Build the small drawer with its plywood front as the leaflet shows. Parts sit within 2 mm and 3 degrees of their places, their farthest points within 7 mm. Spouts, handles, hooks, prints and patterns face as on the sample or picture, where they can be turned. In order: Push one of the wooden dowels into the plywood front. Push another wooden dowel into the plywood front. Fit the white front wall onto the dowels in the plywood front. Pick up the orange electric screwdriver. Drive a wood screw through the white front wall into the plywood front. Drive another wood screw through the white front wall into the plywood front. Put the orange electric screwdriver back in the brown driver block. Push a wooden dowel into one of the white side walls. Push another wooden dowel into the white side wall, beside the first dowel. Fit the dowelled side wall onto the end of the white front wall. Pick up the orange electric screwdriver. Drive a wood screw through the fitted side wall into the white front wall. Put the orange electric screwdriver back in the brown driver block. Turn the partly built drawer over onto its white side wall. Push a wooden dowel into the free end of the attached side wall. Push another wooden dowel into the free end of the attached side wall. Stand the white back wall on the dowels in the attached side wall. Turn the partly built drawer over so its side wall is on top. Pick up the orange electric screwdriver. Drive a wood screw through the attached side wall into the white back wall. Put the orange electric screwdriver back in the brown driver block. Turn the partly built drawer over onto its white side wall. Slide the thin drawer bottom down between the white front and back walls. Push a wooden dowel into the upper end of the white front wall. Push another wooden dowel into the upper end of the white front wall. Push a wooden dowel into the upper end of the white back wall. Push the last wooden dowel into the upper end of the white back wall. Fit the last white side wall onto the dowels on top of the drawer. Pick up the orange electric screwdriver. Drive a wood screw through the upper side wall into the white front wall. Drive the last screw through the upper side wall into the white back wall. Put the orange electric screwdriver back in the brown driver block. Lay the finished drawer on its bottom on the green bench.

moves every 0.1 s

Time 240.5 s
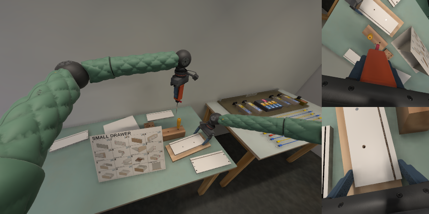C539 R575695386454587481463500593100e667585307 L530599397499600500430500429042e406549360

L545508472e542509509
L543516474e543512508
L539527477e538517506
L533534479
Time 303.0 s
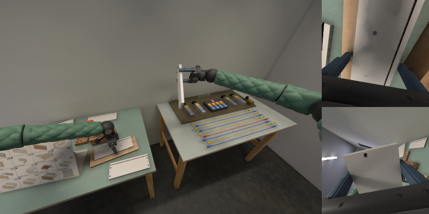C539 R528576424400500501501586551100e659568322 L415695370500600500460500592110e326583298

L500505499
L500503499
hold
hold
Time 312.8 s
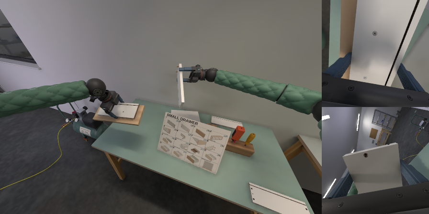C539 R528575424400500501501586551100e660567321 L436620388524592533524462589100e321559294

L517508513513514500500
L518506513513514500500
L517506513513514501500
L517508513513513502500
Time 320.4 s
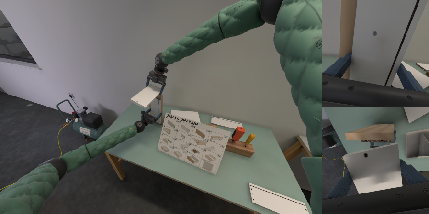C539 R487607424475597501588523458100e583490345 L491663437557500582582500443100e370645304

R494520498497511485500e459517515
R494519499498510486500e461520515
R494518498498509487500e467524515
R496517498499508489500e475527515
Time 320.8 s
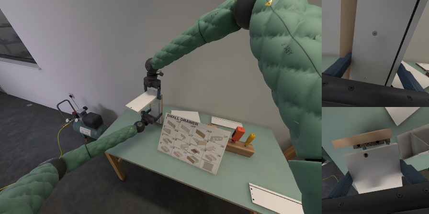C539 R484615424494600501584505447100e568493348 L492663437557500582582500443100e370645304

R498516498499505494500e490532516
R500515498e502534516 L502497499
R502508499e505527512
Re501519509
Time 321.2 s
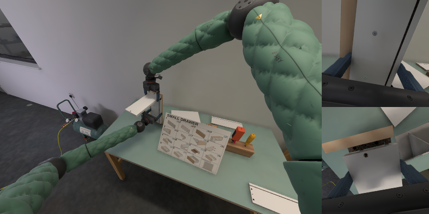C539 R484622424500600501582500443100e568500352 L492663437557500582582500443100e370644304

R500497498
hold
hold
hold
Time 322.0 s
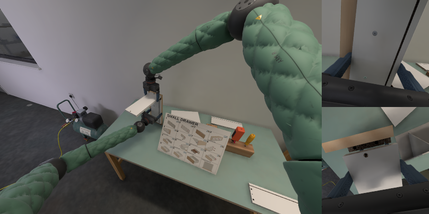C539 R484622424500600501582500443100e568501352 L492664437557500582582500443100e370645304

hold
hold
hold
R502502503500500500500e501524510
R503506507e506533513
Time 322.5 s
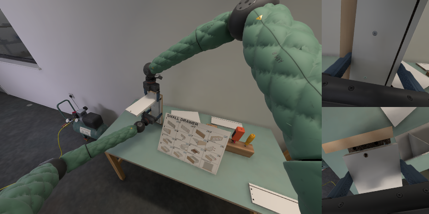C539 R484622425500600501582500443100e569502353 L492664437557500582582500443100e371645304

R504507507e506534513
R503504503e503528511
R501503500e502525509
R500502498e501522508
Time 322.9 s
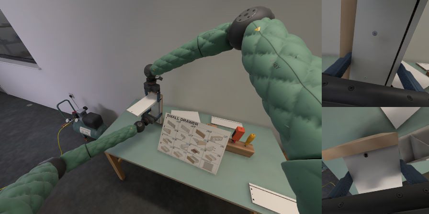C539 R485625427500600501582500443100e573509355 L491663436557500582582500443100e370644304

Re499519507
hold
R501499499
hold
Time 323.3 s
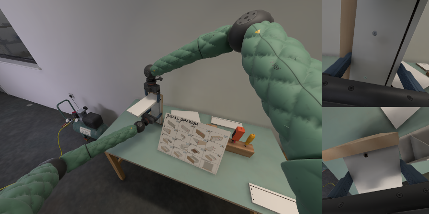C539 R485626427501600501582500443100e574511356 L492663437557500582582500443100e370645304

hold
R501501498e499519507
R501503498e502523508
R501504499e502525508
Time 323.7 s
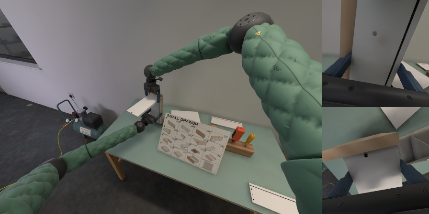C539 R485626427501600501582500443100e575512356 L492663437557500582582500443100e371645304

R501505499e501525508
Re500522507
hold
hold
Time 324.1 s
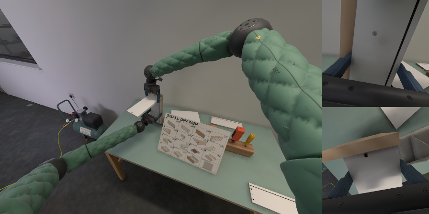C539 R485627427501600501582500443100e577515357 L491664437557500582582500443100e370645304

R501500498
R501498498
hold
R501497498500500500510
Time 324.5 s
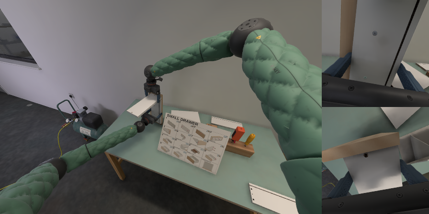C539 R485627427501600501582500443100e577515357 L492663437557500582582500443100e370645304

hold
hold
hold
R501497499
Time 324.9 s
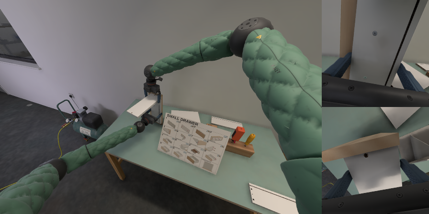C539 R485626427501600501582500443110e577515357 L492663436557499582582500443100e371645303

R501490499 L502497499500500500500
R501483498
R501481498
R502484498
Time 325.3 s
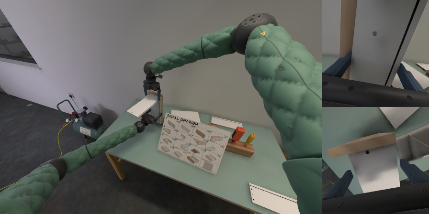C539 R485621427501600501582500443110e578512356 L492663436557499582582500443100e371646303

R502490499
L501497499
hold
hold
hold
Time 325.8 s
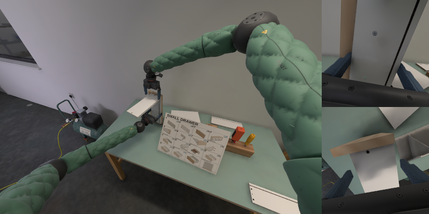C539 R485619427501600501582500443110e578511355 L492663436557499582582500443100e371646303

hold
R500499498
hold
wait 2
R502498499500500501460
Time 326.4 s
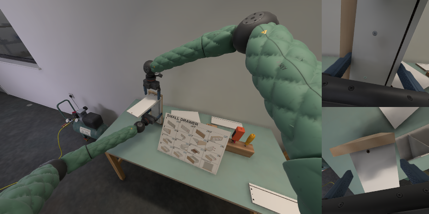C539 R485619427501600501582500443110e578511355 L492663436557499582582500443100e371646303

R502498499500500501460
R501499498500500500460
R500499498500500500460
R500498498500500500462
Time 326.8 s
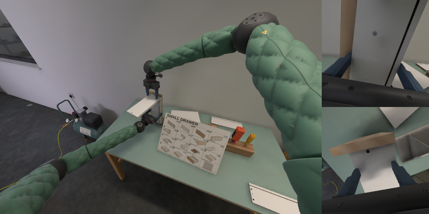C539 R484619426500600500582500443070e578512355 L491663436557499582582500443100e371646303

R501498499
hold
hold
R503498502
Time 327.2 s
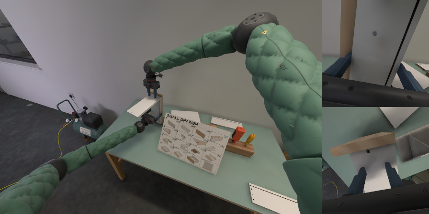C539 R484619427500600500582500443044e578512355 L492663436557499582582500443100e371646303

R506498509
R508499514
R509500518
R508501515
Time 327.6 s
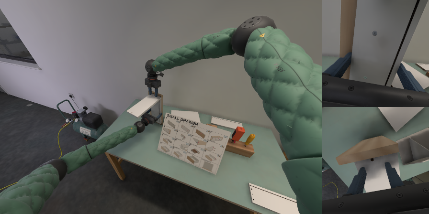C539 R487620432500600500582500443044e578515356 L492663436557499582582500443100e371646303

R505504507
R502507500
R501508499
R501508499
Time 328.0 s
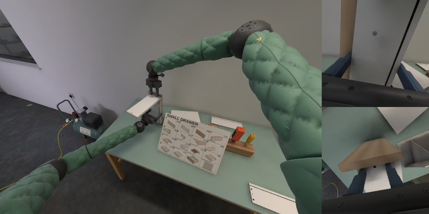C539 R488622435500600500582500443044e578517357 L491663436557499582582500443100e371646303

R501512499
R501514499
R501515499
R501515499
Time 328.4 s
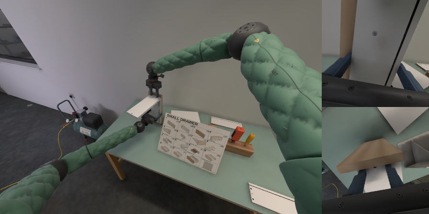C539 R488623436501600501582500443044e577518359 L491664437557499582582500443100e371647304

hold
hold
hold
R501517499
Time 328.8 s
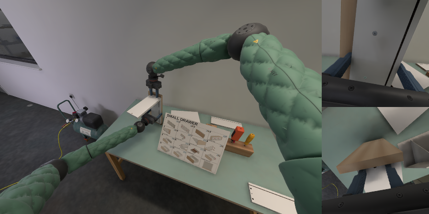C539 R488623436501600501582500443044e577518359 L491664438557499582582500443100e371646305

R501518499
R501520499
R501521499
hold
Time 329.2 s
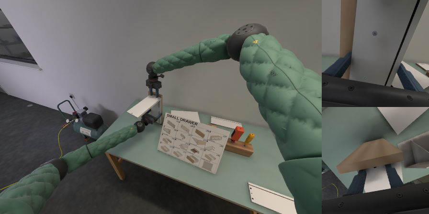C539 R488623437501600501582500443044e576519360 L491664439557500582582500443100e371646306

hold
hold
R501513499
R501505498
R502494498
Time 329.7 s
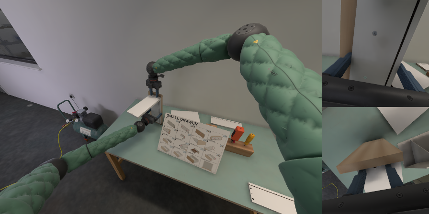C539 R488623436501600501582500443044e577519359 L491663438557500582582500443100e371645305

R505484496
R516480490
R529482483501499500520e522490494
R543490479501498500500e532492492
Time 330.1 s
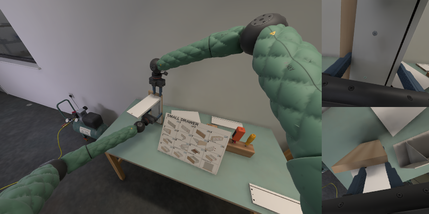C539 R494618432501600501582500443044e585512354 L492663436557499582582500443100e371646302

R549495477500497501500e537497491
R553499477e543503490
R551500478499498500500e549517491
R551500477499497499500e550518489
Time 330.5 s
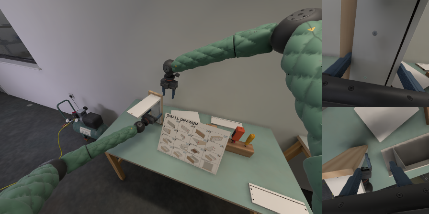C539 R517617422500600501585501447064e605510348 L491663437557499582582500443100e370646303

R551500477500497500500e544511486
R550499477500498500500e542507483
R551499476500498500500e547519482
R551499477499497500500e546522481
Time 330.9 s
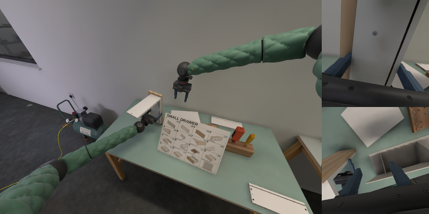C539 R538618413500600501587501450064e627512339 L491663436557499582582500443100e370646303

R553499477499497500500e543517478 L501497499499500501500
R551498477e538510476
R550499477500498500500e541518474
R550500476500497500500e542527473
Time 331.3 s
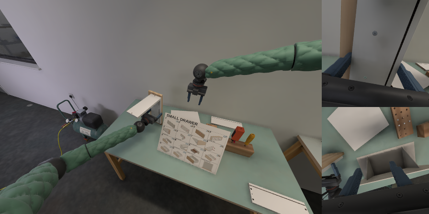C539 R559617404499600501588501453064e647517325 L491663436557500582582500443100e369644304

R550501477500497499500
R550503477500498499500
R548505478499498500500
R548509478499497500500e533529469
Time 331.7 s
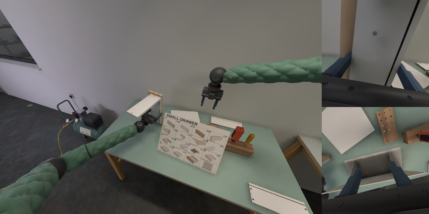C539 R580620395499600500590501457064e664524310 L491663437557500582582500443100e369644304

R548511477e531530468
R549514477500498499500
R547514478500497499500
R545517478500497500500e521523469
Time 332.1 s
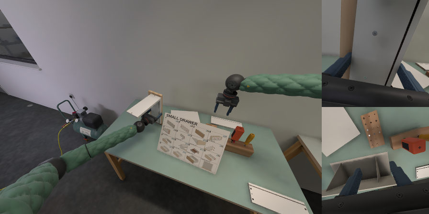C539 R601626386500600500592500460064e678535293 L491663437557501582582500443100e368644305

R546518479500498500500e521528467
R545519479500498500500
R546519478500498499500
R542517480500498499500
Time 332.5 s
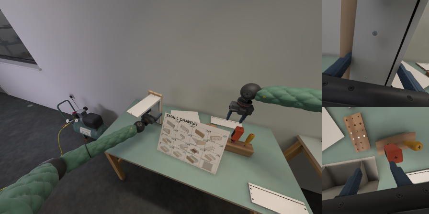C539 R620635377500600500593500463064e687546276 L490664437557501582582500443100e368645305

R538515482500498500500
R529511486500498500500
R518507490
R508502495
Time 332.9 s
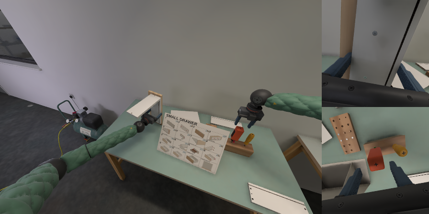C539 R631640373499600500594501465064e690551265 L490664437557500582582500443100e368645305

R502499498
hold
hold
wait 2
R497498499
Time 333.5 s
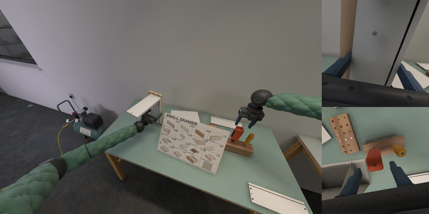C539 R632640373500600500594500465064e691551265 L490664437557500582582500443100e369645305

hold
hold
hold
R499506498
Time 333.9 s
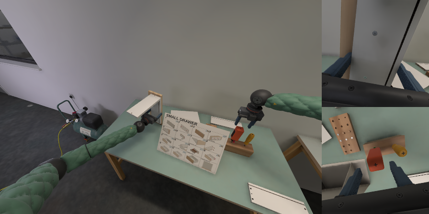C539 R631640373500600500594500465064e691551265 L490664437557500582582500443100e369645305

R499516498501501499500
R499524498
R498528498
R499530499500500499500
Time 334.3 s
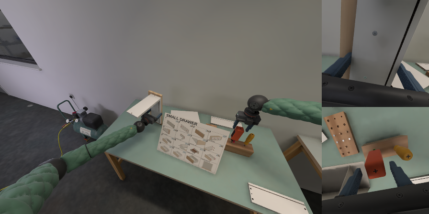C539 R631650373500600501593500464064e690553267 L490664437557500582582500443100e369645305

R499530499
R499529499
R499527499
R499520498
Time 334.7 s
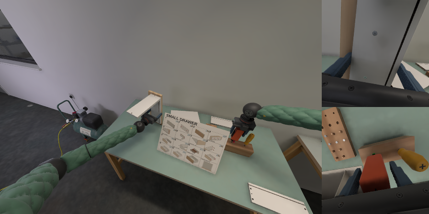C539 R631661373501600500593499464064e689555272 L490664437557500582582500443100e369645305

R499512498
R499504499
R499500499
hold
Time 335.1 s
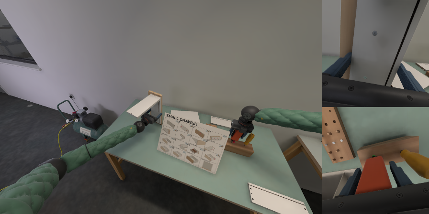C539 R631667373501600501593499464064e688556273 L490664437557500582582500443100e369645305

R499498499500500500460
R499498499500500500460
R499498499500500500460
R500498498500500500460
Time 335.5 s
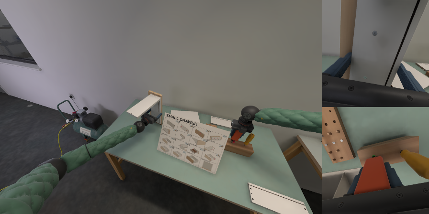C539 R631667373501600501593499464042e688556273 L490664437557500582582500443100e369645305

R500498498500500500490
R499498499500500500490
R499498499500500500490
hold
hold
